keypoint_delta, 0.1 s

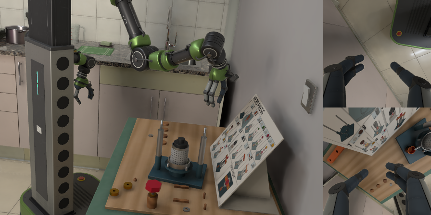R 249 447 1308, 0 100 0, -68 0 -73, 39, tips 0 -29 145, 12 27 147, -12 28 146. L -401 759 2046, 16 97 18, -66 24 -71, 59, tips 0 39 145, 12 -37 146, -12 -37 146. Base. Camera 1500, 3 35 94, 100 -9 0

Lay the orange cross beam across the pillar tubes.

R502501500500500500500500500i500500500m500500500 L500499499497502496503500503t500500500i500500500m500500500 B500500500
